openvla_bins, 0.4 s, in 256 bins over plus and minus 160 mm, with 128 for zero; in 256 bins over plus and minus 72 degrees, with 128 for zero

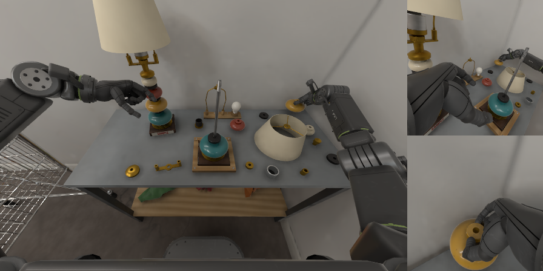R 479 -176 703, -38 18 91, 78 -47 42, 16, tips 14 19 91, 14 58 92, 6 38 53, -8 36 47, -18 35 43. L -163 -83 380, 75 61 27, -40 73 -55, 39, tips 13 -4 105, 12 -74 105, 6 -36 62, -8 -34 55, -18 -33 50. Base. Head 0 48. Camera 477, 0 -67 -74

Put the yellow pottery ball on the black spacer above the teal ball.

84 112 76 125 112 106 4 128 128 128 128 128 128 128 128 128 128 128 128 128 128 128 128 128 128 128 128 128 124 128 128 128 128 128 128 128 128 128 128 128 128 128 128 128 128 128 128 128 128
